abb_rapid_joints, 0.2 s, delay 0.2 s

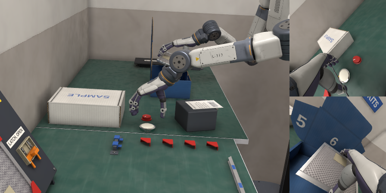R joints 7 14 -31 120 -21 -78 44, 517 -127 123, 30 -3 -95, 94 -18 31, 96, tips 16 -24 117, 21 118 117, 4 117 120, -12 118 115, -28 107 100. L joints 52 58 -71 80 67 -36 9, 616 371 61, 0 0 -100, -97 26 0, 79, tips 15 0 124, 21 -94 125, 4 -93 126, -12 -94 122, -27 -95 107. Torso joints 772. Camera 615 1524 520, 2 -94 -33, -100 -3 5
T_ROB_R: MoveAbsJ [6.8,13.7,-31.1,120.2,-21.2,-77.7,44.2], vmax, fine, tool0;
T_ROB_R: g_MoveTo 96.0;
T_ROB_R: Set_thumb [15.5,-23.5,117.0];
T_ROB_R: Set_index [21.1,118.3,117.2];
T_ROB_R: Set_middle [4.4,117.3,119.6];
T_ROB_R: Set_ring [-12.3,117.6,115.0];
T_ROB_R: Set_little [-27.7,107.3,100.1];
T_ROB_L: MoveAbsJ [51.9,57.9,-71.1,79.6,67.2,-36.3,9.3], vmax, fine, tool0;
T_ROB_L: g_MoveTo 78.5;
T_ROB_L: Set_thumb [14.8,0.1,124.1];
T_ROB_L: Set_index [20.9,-93.6,125.4];
T_ROB_L: Set_middle [3.6,-93.3,125.6];
T_ROB_L: Set_ring [-12.4,-93.9,121.6];
T_ROB_L: Set_little [-27.5,-95.2,106.9];
Set_torso [771.8];

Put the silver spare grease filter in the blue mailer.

T_ROB_R: MoveAbsJ [9.9,14.2,-35.2,117.1,-17.0,-70.9,39.2], vmax, fine, tool0;
T_ROB_R: Set_thumb [12.5,-18.5,118.0];
T_ROB_R: Set_index [21.2,105.1,122.7];
T_ROB_R: Set_middle [5.0,109.1,121.7];
T_ROB_R: Set_ring [-11.5,115.3,115.9];
T_ROB_R: Set_little [-27.8,107.2,100.1];
T_ROB_L: MoveAbsJ [51.9,58.0,-71.0,79.7,67.2,-36.3,9.4], vmax, fine, tool0;
T_ROB_L: Set_thumb [14.8,0.6,124.1];
T_ROB_L: Set_index [20.9,-93.0,125.5];
T_ROB_L: Set_middle [3.6,-93.5,125.6];
T_ROB_L: Set_ring [-12.3,-94.0,121.6];
T_ROB_L: Set_little [-27.6,-95.3,106.9];
